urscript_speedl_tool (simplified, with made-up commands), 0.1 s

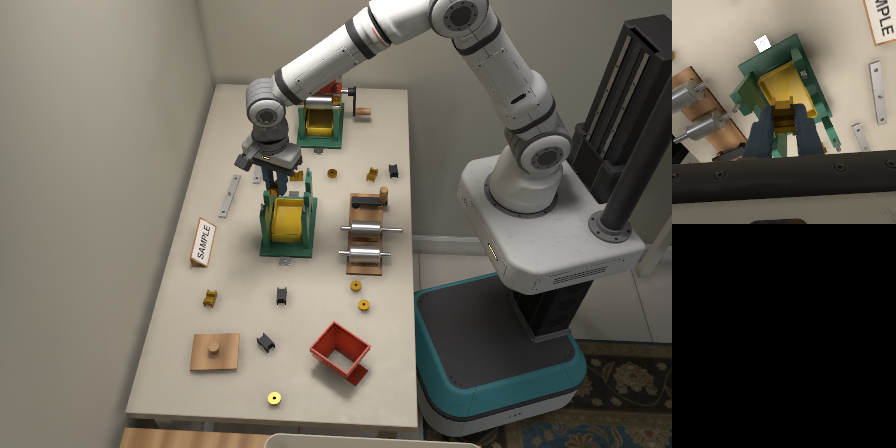R -130 958 886, 1 100 -1, -90 1 43, 19. Base. Camera 1142, 0 77 63, 100 1 0

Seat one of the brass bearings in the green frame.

speedl(in_tool([-0.202, -0.105, 0.070, 0.01, 0.01, -0.98]), a=5)
rq_move(229)
set_base([0.000, 0.000, 0.00])
